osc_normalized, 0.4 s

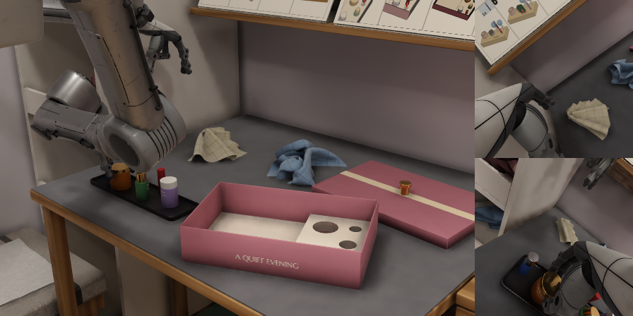R 426 168 51, 0 0 -100, 100 1 0, 40, tips 14 22 134, 26 78 135, 7 77 136, -11 44 70. L 637 227 219, 0 0 -100, -100 0 0, 104, tips 9 10 133, 26 -112 135, 6 -113 135, -11 -44 71. Base. Camera -357 -931 595, 68 64 -37, 68 -74 -3

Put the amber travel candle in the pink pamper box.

[0.004, -0.012, 0.331, 0.000, 0.000, 0.000, 0.54, 0.002, 0.017, -0.003, 0.000, -0.009, -0.001, 0.001, -0.019, -0.004, 0.000, 0.000, -0.017, 0.000, 0.000, 0.000, 0.000, 0.000, 0.000, -1.00, 0.000, 0.000, 0.000, 0.000, 0.000, 0.000, 0.000, 0.000, 0.000, 0.000, 0.000, 0.000, 0.000, 0.000, 0.000]
